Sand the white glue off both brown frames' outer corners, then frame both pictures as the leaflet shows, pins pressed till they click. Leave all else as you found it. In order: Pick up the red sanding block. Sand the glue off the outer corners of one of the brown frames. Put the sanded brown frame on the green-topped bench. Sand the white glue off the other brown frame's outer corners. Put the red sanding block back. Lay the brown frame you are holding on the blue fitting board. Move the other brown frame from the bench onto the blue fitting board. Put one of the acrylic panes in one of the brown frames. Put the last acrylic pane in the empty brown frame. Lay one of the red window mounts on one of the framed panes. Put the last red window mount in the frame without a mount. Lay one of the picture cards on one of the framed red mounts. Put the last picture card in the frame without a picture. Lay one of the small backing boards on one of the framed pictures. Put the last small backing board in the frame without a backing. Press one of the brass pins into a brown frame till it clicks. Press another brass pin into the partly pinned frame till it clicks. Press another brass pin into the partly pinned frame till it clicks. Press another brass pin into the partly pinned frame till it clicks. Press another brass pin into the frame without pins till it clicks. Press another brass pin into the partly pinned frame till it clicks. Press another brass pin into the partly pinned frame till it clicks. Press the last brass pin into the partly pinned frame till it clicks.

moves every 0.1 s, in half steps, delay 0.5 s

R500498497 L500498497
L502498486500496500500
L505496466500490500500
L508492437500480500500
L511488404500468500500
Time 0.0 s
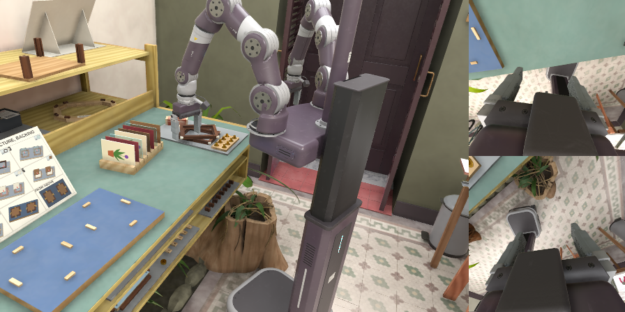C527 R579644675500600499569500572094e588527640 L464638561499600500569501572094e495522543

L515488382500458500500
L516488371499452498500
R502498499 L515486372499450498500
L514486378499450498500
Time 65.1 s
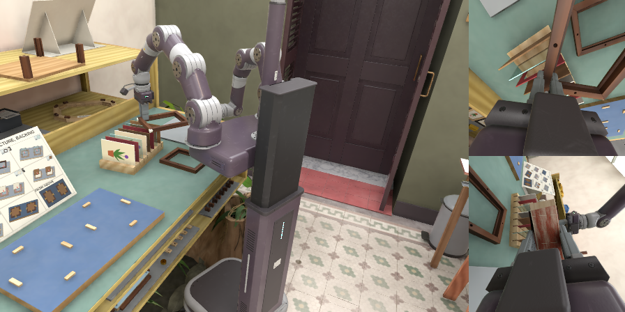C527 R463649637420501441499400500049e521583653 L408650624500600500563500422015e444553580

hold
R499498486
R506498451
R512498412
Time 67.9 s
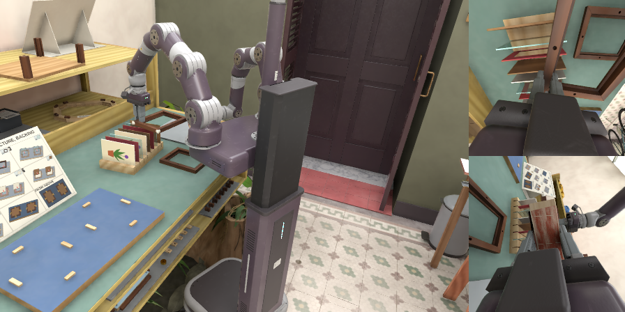C527 R463649625419501442499400500049e518581648 L405649616499600499585500447015e444551576

R516496401
R514498408
R498498477
R482498553
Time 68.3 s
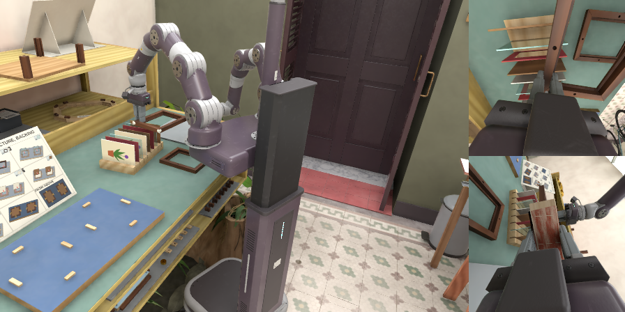C527 R459649640420501440499400500049e519584654 L405650617500600499586500449015e444552577

R476500592
R479500585
R494498515
R509496438
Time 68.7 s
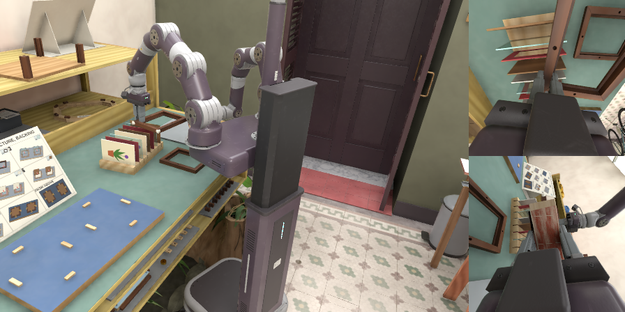C527 R463649625419501442499400500049e518581648 L405649616499600499585500447015e444552577

R515496399
R513496400
R506498438
R499500476
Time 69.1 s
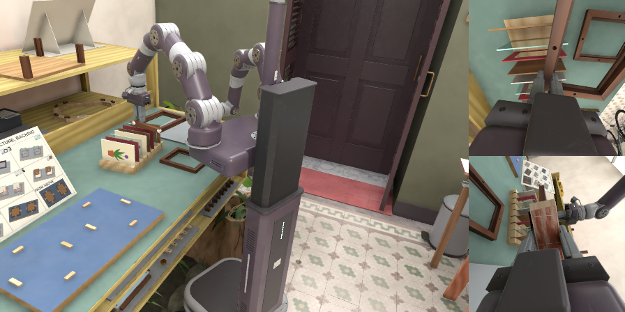C527 R459649640420501440499400500049e519584654 L405650617500600499586500449015e444552577

hold
hold
L511498492500482497500
R494498492 L513498480500466497500
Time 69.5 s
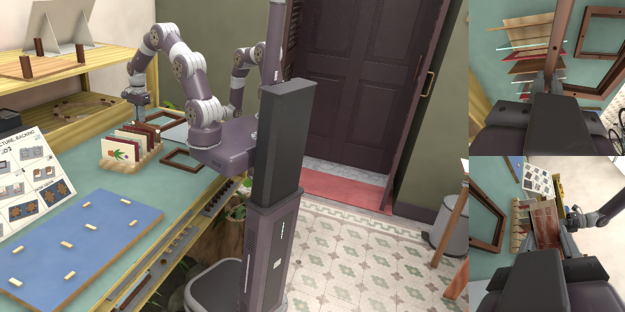C527 R463649625419501442499400500049e518581648 L405649616499600499584500446015e444552577

R488498504 L517498465500444497500
R480498517 L520498453500426497500
R479500525 L525496449499416498500
R481500529 L532496449497412500500
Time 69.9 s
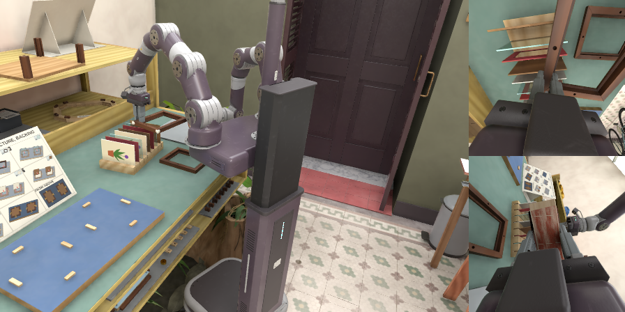C527 R463649623418501442499400500049e518581647 L405650617499600499584500446015e444552577

R481500529 L541496455497410500500
R481500529 L550496460499410498500
R481500529 L552496469499412498500
R480498527 L551496477499420498500
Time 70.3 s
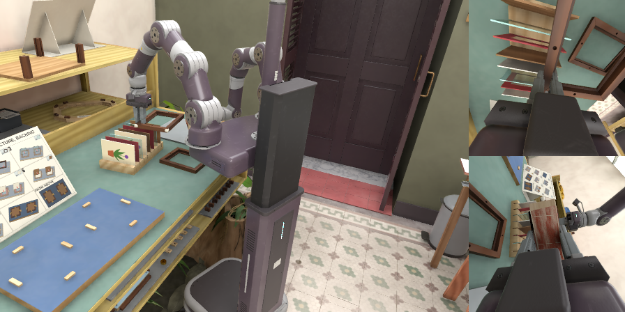C527 R461649624419501441499400500049e517581647 L408650610500600500599500484015e445548573

R480498513 L540498487499440498500
R482498499 L528498494500460500500
R485498494 L516496501502478499500
hold
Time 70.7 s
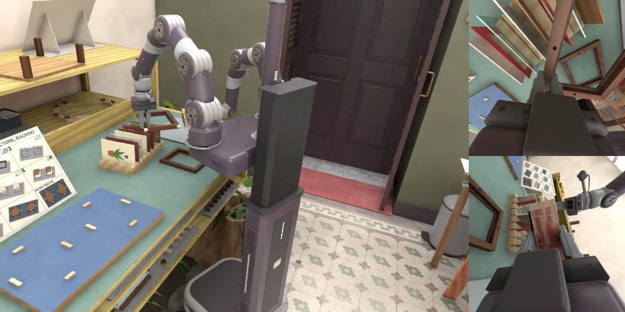C527 R456650631419501441499400500049e515583649 L416650600500600500587500550015e450543567

hold
hold
R496500478
R504498442498506501500
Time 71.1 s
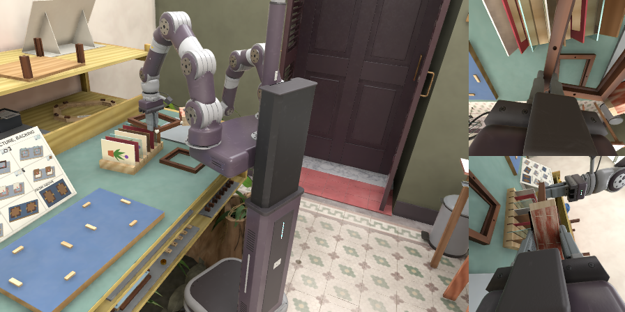C527 R453650636420502440499400499050e514584651 L424650596500600499556501583015e455540564

R514498402498512501500
R515496386500514500500
R514496405500512500500
R498498477 L510500503502506499500
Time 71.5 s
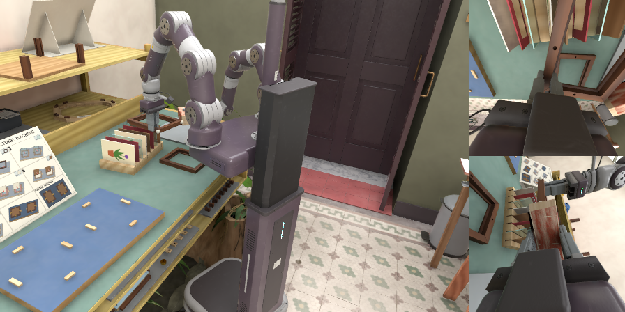C527 R452650636420501440499400500050e513585651 L424650596501600498555501584015e455540564

R483498550
R476498592
R480498587
R495498516
